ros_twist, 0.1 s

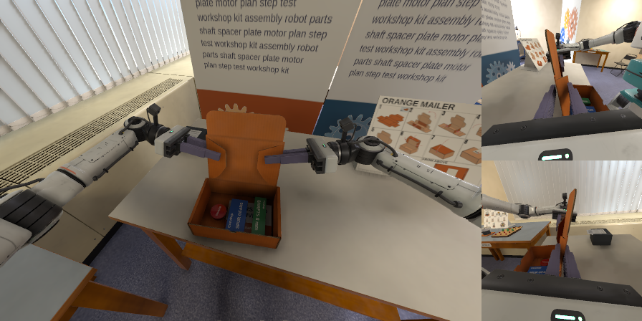R 502 -85 984, 9 98 -20, 96 -14 -24, 9. L 524 69 985, -20 -96 -20, -96 15 23, 30. Base. Head 0 44. Camera 152 0 1312, 72 0 -69, 0 -100 0

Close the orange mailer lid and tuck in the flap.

right_twist: {linear: {x: 0.000, y: 0.000, z: 0.000}, angular: {x: 0.00, y: 0.00, z: 0.00}}
right_gripper: {position: 0.000}
left_twist: {linear: {x: 0.020, y: 0.159, z: 0.000}, angular: {x: 0.00, y: 0.00, z: 0.00}}
left_gripper: {position: 0.030}
cmd_vel: {linear: {x: 0.000, y: 0.000}, angular: {z: 0.00}}
head: {pan: 0.00, tilt: 0.00}
